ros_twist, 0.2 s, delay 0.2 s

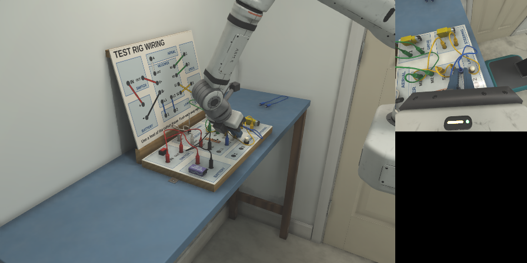R 546 11 882, -12 -65 -75, -99 17 1, 11. Base. Camera 138 908 1346, 48 -77 -43, -85 -53 0

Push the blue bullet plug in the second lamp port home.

twist: {linear: {x: -0.049, y: 0.062, z: 0.003}, angular: {x: 0.00, y: 0.00, z: 0.00}}
gripper: {position: 0.000}
cmd_vel: {linear: {x: 0.000, y: 0.000}, angular: {z: 0.00}}
